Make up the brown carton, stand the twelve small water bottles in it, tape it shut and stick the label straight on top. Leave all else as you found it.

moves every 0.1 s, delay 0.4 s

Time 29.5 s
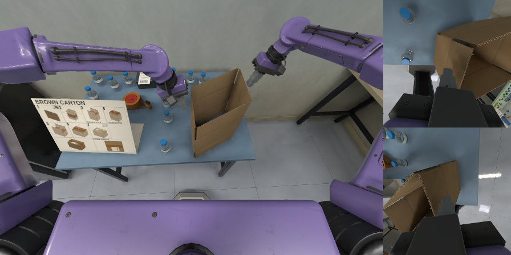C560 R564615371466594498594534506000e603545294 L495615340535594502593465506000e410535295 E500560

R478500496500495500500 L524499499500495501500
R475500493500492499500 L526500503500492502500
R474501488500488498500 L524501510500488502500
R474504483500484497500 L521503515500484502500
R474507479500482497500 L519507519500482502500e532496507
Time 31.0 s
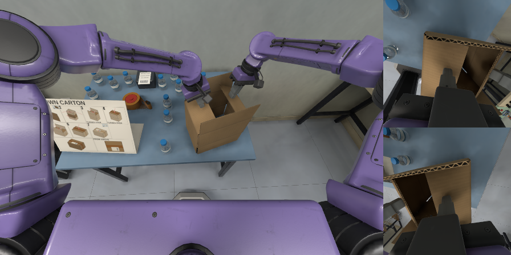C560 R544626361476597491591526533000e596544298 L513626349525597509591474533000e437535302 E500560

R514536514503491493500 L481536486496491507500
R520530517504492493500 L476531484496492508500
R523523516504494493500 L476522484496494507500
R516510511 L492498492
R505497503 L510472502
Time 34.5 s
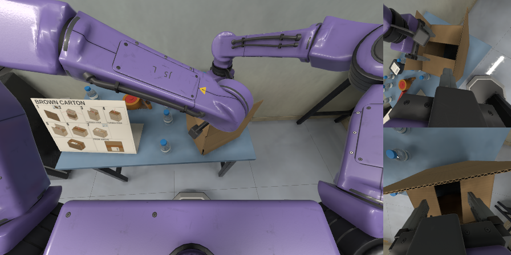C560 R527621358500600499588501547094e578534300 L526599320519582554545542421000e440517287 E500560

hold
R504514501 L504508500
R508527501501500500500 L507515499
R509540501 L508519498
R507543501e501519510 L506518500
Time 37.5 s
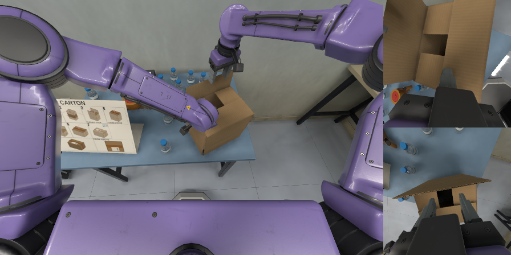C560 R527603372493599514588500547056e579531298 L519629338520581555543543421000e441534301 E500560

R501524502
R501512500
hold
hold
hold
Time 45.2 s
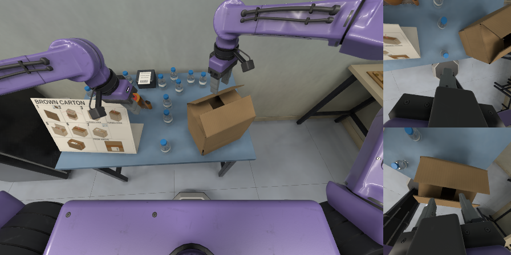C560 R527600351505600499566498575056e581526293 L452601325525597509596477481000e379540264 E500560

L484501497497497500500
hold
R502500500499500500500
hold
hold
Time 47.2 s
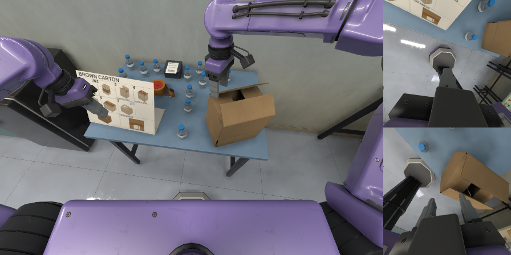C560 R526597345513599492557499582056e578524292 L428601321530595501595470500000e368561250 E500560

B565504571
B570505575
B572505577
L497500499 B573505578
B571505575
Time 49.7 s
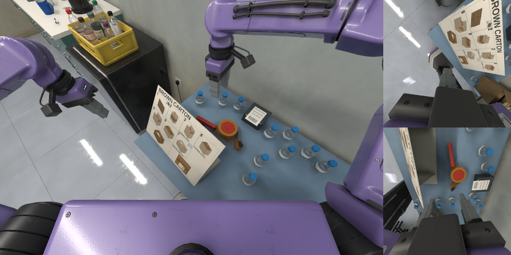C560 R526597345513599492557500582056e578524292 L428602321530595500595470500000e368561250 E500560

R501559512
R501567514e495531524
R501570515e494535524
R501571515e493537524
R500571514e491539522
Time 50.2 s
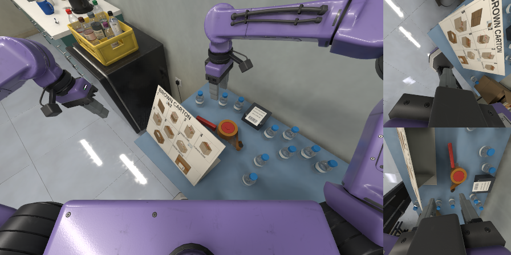C560 R527603346513599491557500582056e578525294 L428602321530595500595470500000e368561250 E500560

R500570514e489540521
R500571514e488543520
R501571515
R501571515
R501571515501501501500
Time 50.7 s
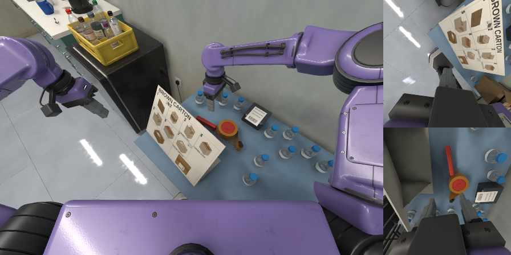C560 R527628351513599491557500582056e575537302 L428602321530595500595470500000e368561250 E500560

R501571514
R500568513e483553509
R500551510501500500500
R500531506
hold
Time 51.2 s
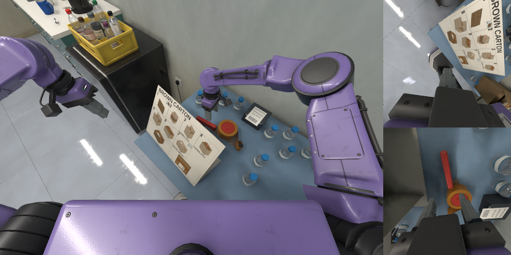C560 R527654356513599491557501582056e569554309 L428602321530595500595470500000e368561250 E500560

hold
hold
hold
R503516500500499500500
R506532499500497500500
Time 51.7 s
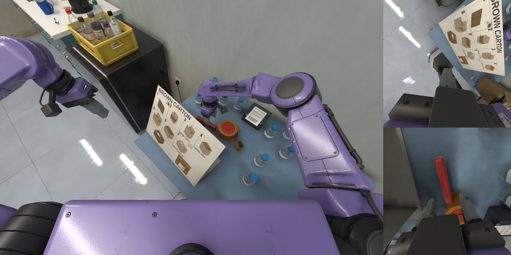C560 R527670359512599491558500582056e565568311 L428602321530595500595470500000e368561250 E500560

R508546498500496500500
R509551497500495500500
R507543497
R506532497
R503519498
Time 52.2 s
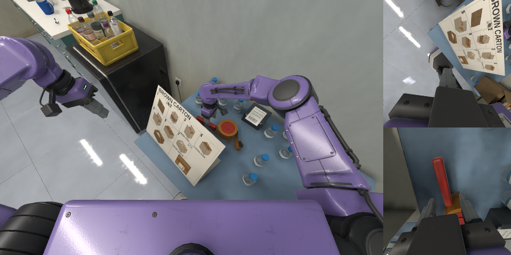C560 R528674359513599491556500583056e564570311 L428602321530595500595470500000e368561250 E500560

R501509499501500501460
R500504500501500501460
R500501500500500500470
R501501500500500500500
hold
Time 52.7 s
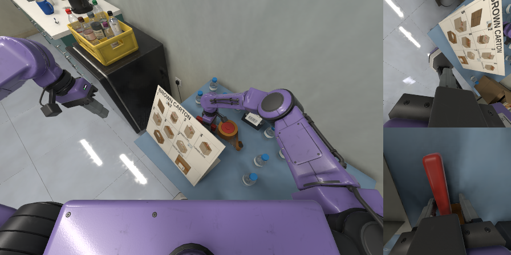C560 R530688359513599492553500585055e562580311 L428602321530595500595470500000e368561250 E500560

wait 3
R501500500 L503500501500501500500
R500493500 L513500504502504500500
R500484500501500501500e511486501 L526501508505508500540
R501467502503500505500 L537501511507512500540
R503450504506500508500 L543501512508514501540
R509437507509503513500 L546501512509515500540
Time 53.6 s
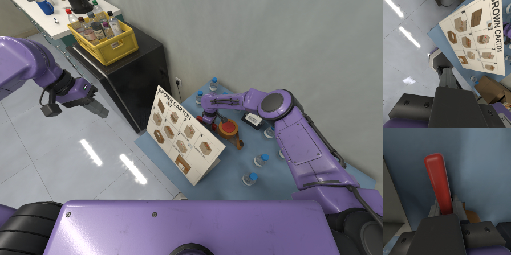C560 R530688359512599492554500584026e562581311 L428602321530595500595470500000e369561250 E500560

R516431510512506516500 L546502512509515500540
R523429514514509518500e565448480 L546502513509515500500
R528428517515510520500 L546502513509515500500
R531428519515511520500 L547501513509515500500
R532427519516511521500 L547501513509516500500e522484531
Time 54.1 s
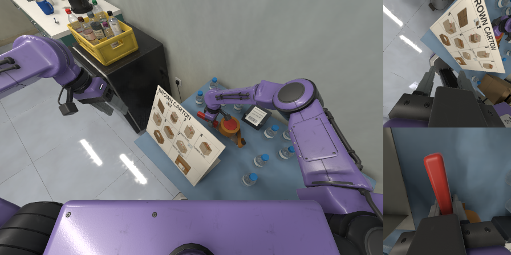C560 R531677359505600497554500584026e571570311 L440602325529596503595472486069e372551257 E500560

R533426519516511520500 L547501513509516500500
R533426519516511521500e559486454 L546501513509516499500
R533426520516512520500e554495454 L546501513509515499500
R533426520516512521500 L547501513509515499500
R534426520516512521500 L547501513509515500500
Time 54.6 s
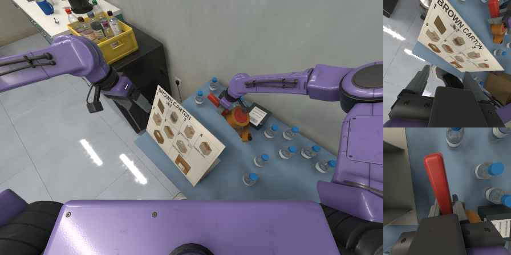C560 R541649366478596520565499576026e600551298 L458603330529595508589475463080e381541270 E500560

R535425520516511521500 L547502513509515500500
R536426520516511520500 L546501513509515500500
R535425519516511520500 L546501513509515500500e530498527
R536425519517512520500 L546501513509515499500
R536424519517512521500 L546501513509515499500
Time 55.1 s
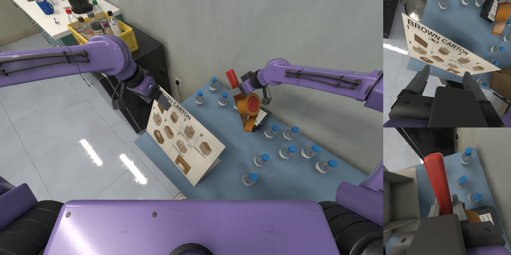C560 R552625373460582541575503566026e616550284 L473603335531594512581480445080e389537279 E500560

R537424519517512521500 L547501513509515499500
R537424519516512521500 L547501513509515500500
R538424519516511521500 L547501513509515500500e534505523
R538424519516511521500 L546501513509515500500
R538424518517511521500 L546501513509515500500
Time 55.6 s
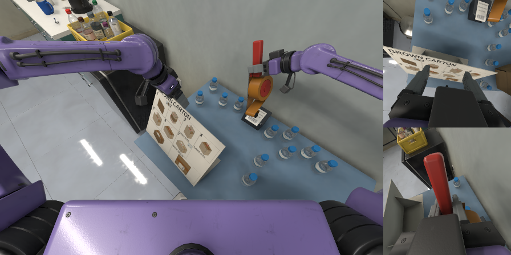C560 R565598381449559563582511556026e626554270 L490604340534593515569487429080e401536289 E500560

R537427517516512520500 L543501513508514500500
R528445512512509515500 L533500509506511500500
R518466506
L509499502
R501493500
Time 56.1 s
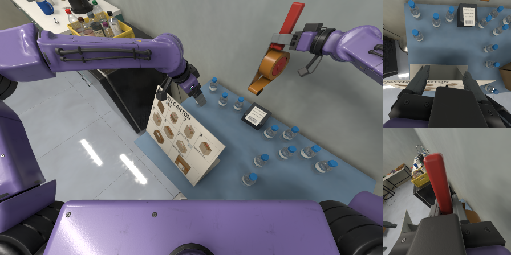C560 R579571388447530579585524548026e630558263 L507605345536591518554495416080e413537297 E500560

L500499500501500499500
hold
hold
hold
hold
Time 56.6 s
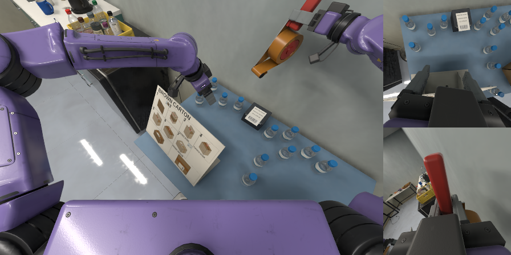C560 R586557391450514586585530544026e630559262 L516605347538590519546500411080e420538301 E500560

hold
R498498498 L498499499
R498497498
hold
hold
hold
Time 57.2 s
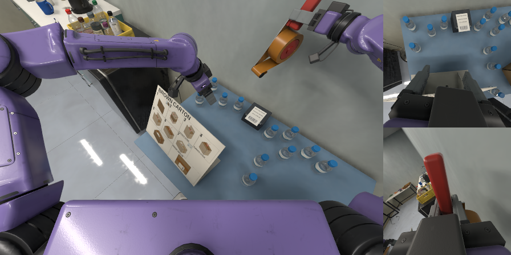C560 R586557391450514586585530544026e630559262 L516605347539590520546500411080e420538300 E500560

hold
B497500497
B490500488
L500499498 B478500476
R503497494 L502498495 B466501467
B455501459
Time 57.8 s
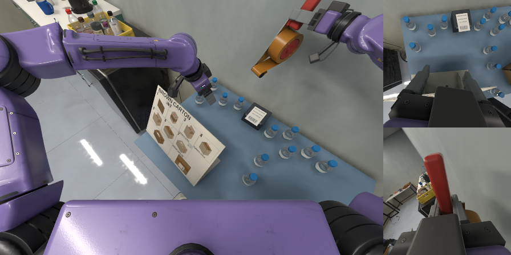C560 R586557391450514586585530544026e630559262 L516605347539590520546500411080e420538300 E500560

R502495491 L502496493 B446502449
B438502439
R499497497 B433503431
L500499498500501500500 B429503425
R501497497 B428504420
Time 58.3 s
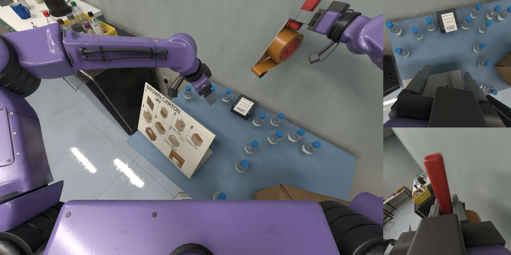C560 R586557391450515586585530544026e630559261 L516605347539590520546499411080e419538299 E500560

B429504421
B432503423
B436503429
B443502435
R496500502500501500500 B452502444
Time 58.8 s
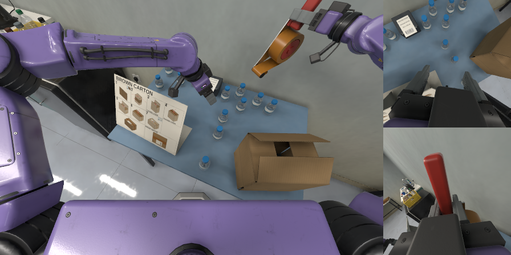C560 R586557391450514586585530544026e630559262 L516605347539590519546500411080e420538300 E500560

L498501502 B463501457
R497501504 L497501503 B474500469
R497501505500500500500 B486500483
R495501505 B499499487
B510499476
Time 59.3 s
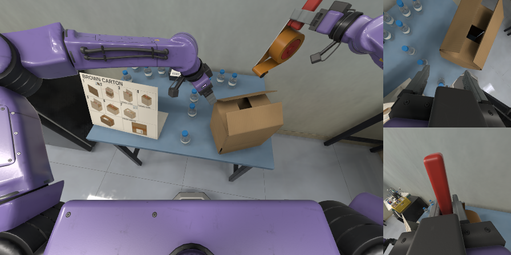C560 R587556391450514586585530544026e630559263 L516604347539590520545500411080e420538302 E500560

B520499458
R503501502 B525498444
R506500500 B526498441
L503500499 B521498451
B513499473
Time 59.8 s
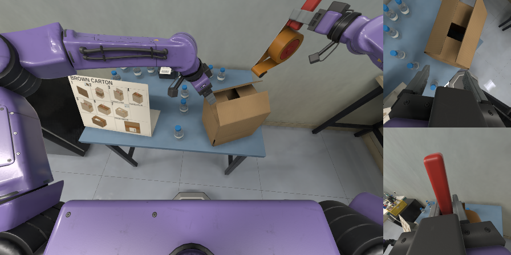C560 R586556391451514586585530544026e631559263 L516604347539590520546500411080e421538301 E500560

R495496496
R491495496 L494498496501499499500
L495498497
hold
hold
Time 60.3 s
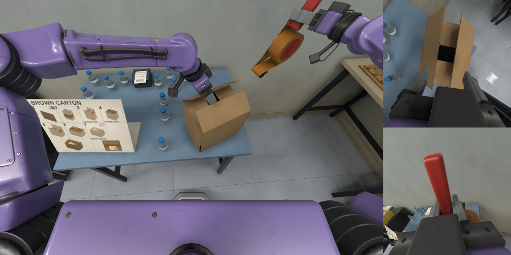C560 R586558391451514586585530544026e629559261 L515605347538590519545500411080e418538299 E500560

hold
hold
hold
R498497498
hold
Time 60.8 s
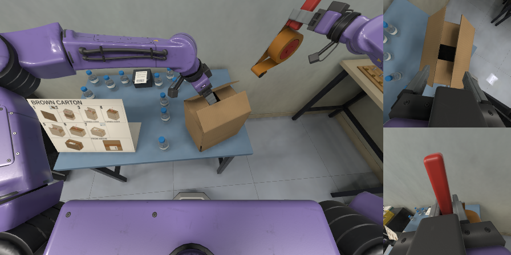C560 R586557391451514586585530544026e630559262 L516605347539590520546500411080e420538300 E500560

hold
hold
hold
R499500499 L499502499
R499510499 L498516499
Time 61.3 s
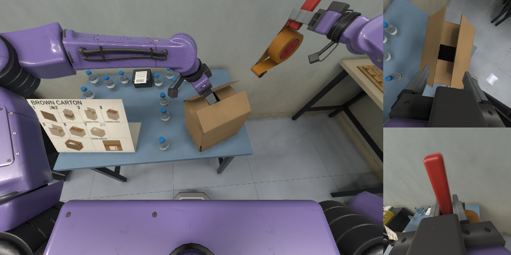C560 R586557391451514586585530544026e631559262 L516605347539590520546500411080e420538301 E500560

R499522499 L498532500
R499533500 L499545501
R499539500 L499550501e505519510
R499541500 L500548500e505519510
R499541499500499499500 L499544499e505519509
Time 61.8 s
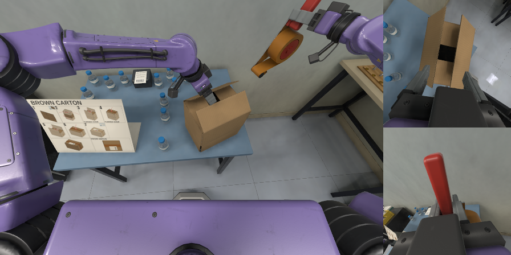C560 R586557391451514586585530544026e630559262 L516605347539590520546500411080e420538301 E500560

R499541499 L499540498e506517508
R500539499 L499537499e506516507
R500530500 L499528499e504511505
L499519500e504508504
hold
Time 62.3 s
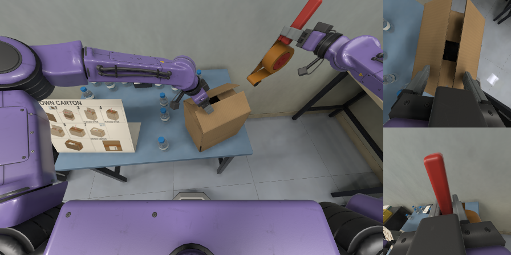C560 R585571391451514586585530544026e631564262 L515622347539590520546500411080e422544304 E500560

hold
hold
R500500501
hold
Re501504501
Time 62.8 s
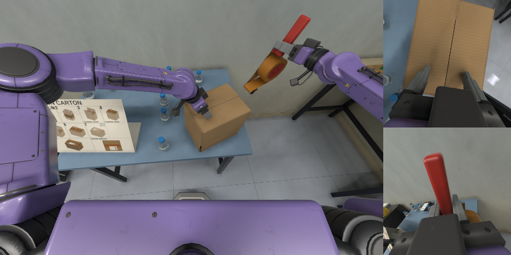C560 R585581391450514586585529544026e631568263 L515630347539590520546500411079e423548306 E500560

Re501508501
Re500512500 Le500503501
Re500514500 Le500503501
Re499514499
Re499516499
Re499516500
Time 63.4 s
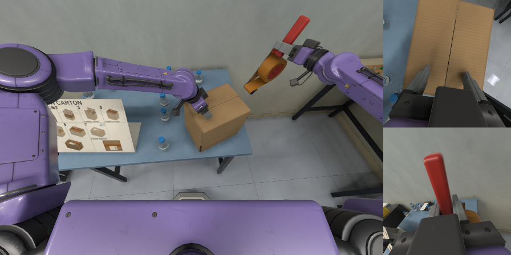C560 R586581391450514586585529544026e631569263 L516630348539590520546500411079e423548306 E500560

Re499516499
R500499501500500501500e498518501
Re498518500
Re497521501
Re496523501
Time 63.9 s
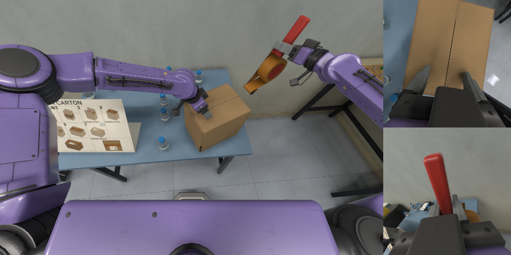C560 R585581391450515585585529545026e631574263 L516630348539590520546500411079e422548306 E500560

Re496521501
hold
hold
hold
hold
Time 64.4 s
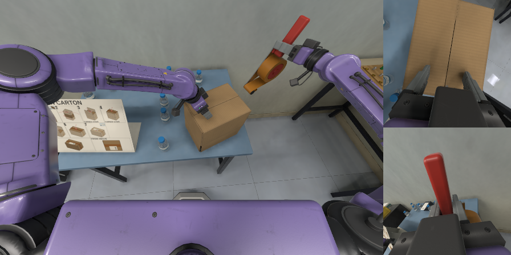C560 R585581391450514585584530545026e630581263 L516630348539590520546500411079e422548306 E500560

hold
hold
R495517499
R491534497e501503495
R487550495e501505494
R486554493
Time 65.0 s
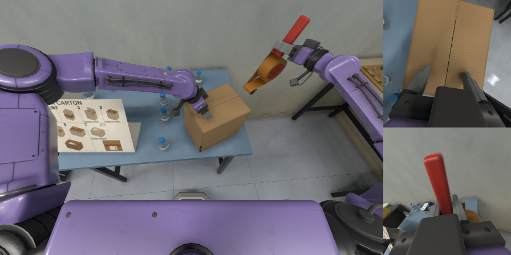C560 R586581391450514585584530545026e630585263 L516630348539590520546500411079e423548306 E500560

R483545491499501499500
R481533490
R481518490
R483508491
R489503494
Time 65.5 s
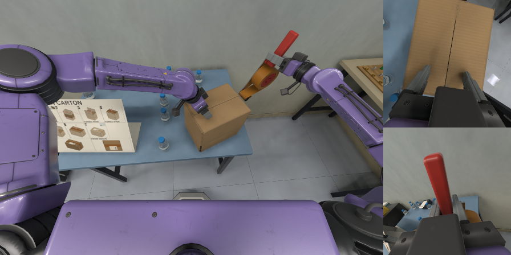C560 R581596390450514586585530545026e630587261 L516630348539590520546500411079e422548306 E500560

R492499497
R494489499499499502500
R494479499
R494469499
R494464498
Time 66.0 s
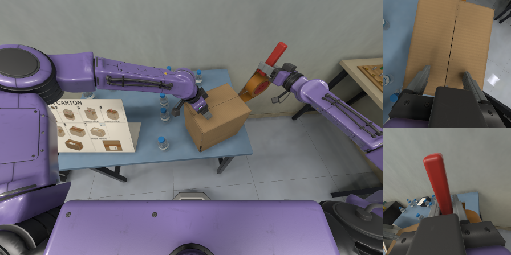C560 R577601387452515586586527544027e630586260 L515630348539590520546500411079e422548306 E500560

R494463498499500502500
R493463498500500501500
R490464496501500498500
R485466494503499494500
R480474491504499491500
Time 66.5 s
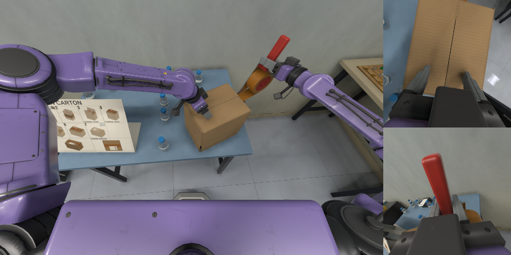C560 R575593386451515586586527544027e631581261 L515630348539590520546500411079e422548306 E500560

R477485489506500489500
R474494488507500488500
R472499487507500489500
R471501486507500489500
R470503485506500488500
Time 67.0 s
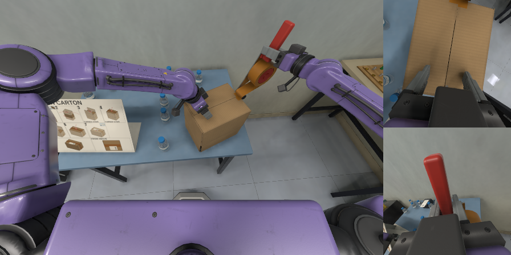C560 R571581384451516586587520545027e632574260 L516630348539590520546500411079e423548306 E500560

R467504484506500487500
R464505483506500487500
R461506483507500487500
R459508482506500487500e494515512
R458509482506500487500e493516514
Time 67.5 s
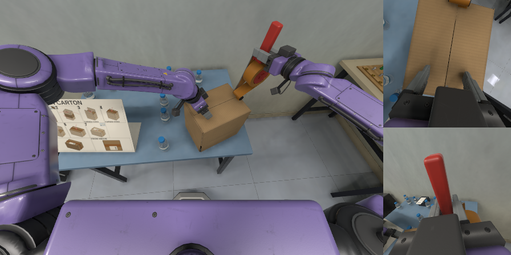C560 R561580379454515587589504546026e632575261 L516630348540590521546500411079e423548306 E500560

R458509482505500488500e491517517 L498504502
R457509482505500489500e491514519 L496495504495499498500
R459509482504500490500 L493486507491499494460
R468509487503500493500 L489485512484498487460
R477508491 L487486517479497481460
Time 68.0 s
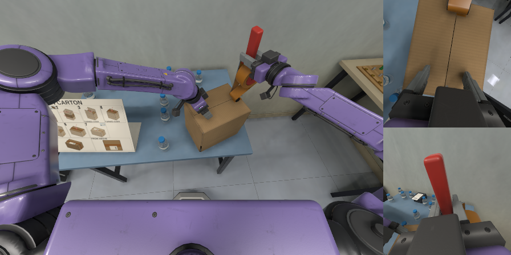C560 R547579372457514589587483545027e631578264 L516630348540589521546500411079e423549307 E500560

R476509490501499496500 L484492519475497477460
R469511486502499494500 L483496521474497475464
R460514481504499491500 L483497522473497474500
R456514479504500491500 L483498521474497475500
R465512483503500493500 L487498516481498481500
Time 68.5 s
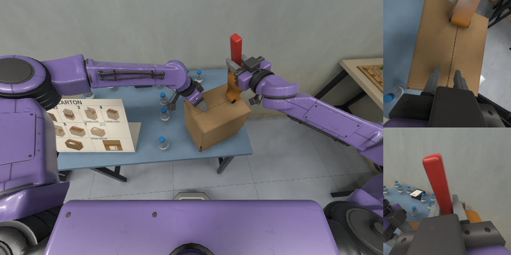C560 R536579365459514590585469543027e628581270 L513626350550586508547481414021e417553306 E500560

L492499510
R490507495
R497506498 L500500501498499498500
L501500500
hold
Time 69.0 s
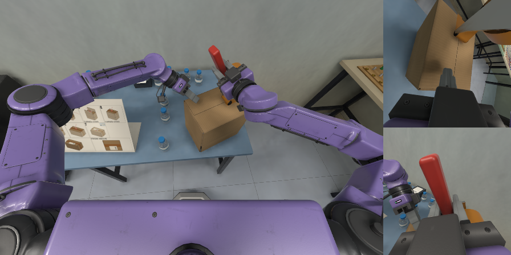C560 R523582359460513591580456541028e623585277 L507625357573567486539443427000e411571305 E500560

R497506500 L499502501
R486508494499500498500 L498511502498500499500
R473510487501500495500 L498518503497500498500
R461512480503500492500e470522527 L498519503
R453513477504500490500 L499513503498500498500
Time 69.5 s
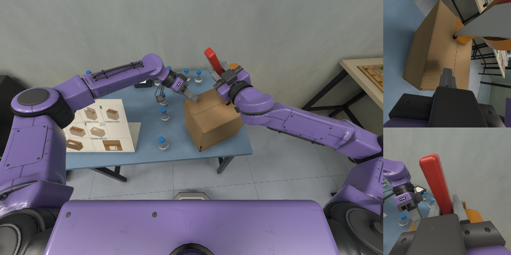C560 R521582358460512591579454541028e621587279 L507625358575565485537440429000e410573305 E500560

R450513476504500489500
R450513475504499489500
R451512476505499489500 L500505500
R451511476504499490500
R451511476504499491500e448512526
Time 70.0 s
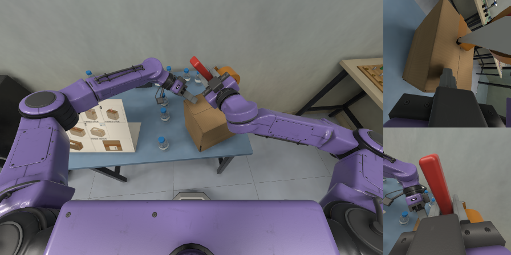C560 R511584353462512592574445538028e614591286 L506629358576562483536437431000e411576305 E500560

R451510475504500492500e447501528
R451510475504500492500e446491528
R451510475503500493500e445484527
R451510476503499493500e445480524
R451510476503499493500e442479520
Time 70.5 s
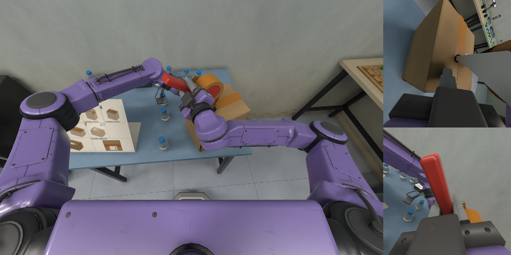C560 R493588344464511593565432534027e597598297 L506629359577562483536437431000e411577306 E500560

R453510476503499493500e442478516
R457511478503499494500e445477512
R471515485e462475509
R487520494e480476506
R500524501500500500500e494477505
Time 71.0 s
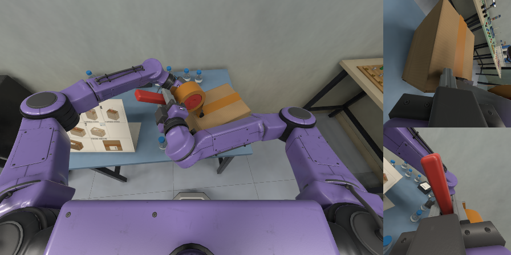C560 R475592334465510593558424530027e577593307 L506629359577562483536437431000e411577306 E500560

R508523505e500478504
R509524505e500478504
R508525505e497479503
R507527505e493481502
R507527505501500497500e492482502 Le501504500
